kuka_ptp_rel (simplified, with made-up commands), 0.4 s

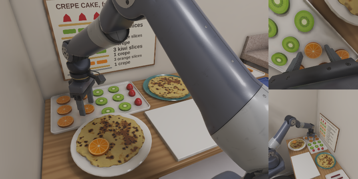R joints -5 57 60 0 63 -35, 633 50 26, 0 0 -100, -64 77 0, 71. Torso joints 507. Base. Camera 107 256 437, 64 -55 -53, -65 -76 -1

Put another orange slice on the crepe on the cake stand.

PTP_REL {A1 0.02, A2 0.45, A3 0.23, A4 0.00, A5 -0.69, A6 -0.02}
